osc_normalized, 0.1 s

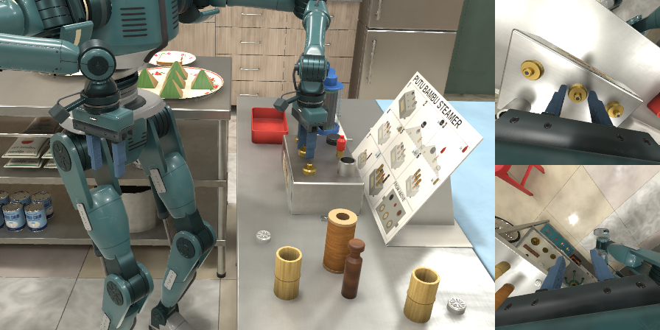R 302 -301 201, 0 0 -100, -99 -15 0, 47. L 459 178 110, 0 0 -100, -81 59 0, 41. Base. Camera 1038 -844 676, -53 71 -47, 79 61 3

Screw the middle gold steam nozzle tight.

[0.000, 0.000, 0.000, 0.000, 0.000, 0.000, 0.14, 0.003, -0.004, -0.003, -0.001, 0.002, 0.156, 0.61, 0.000, 0.000, 0.000]
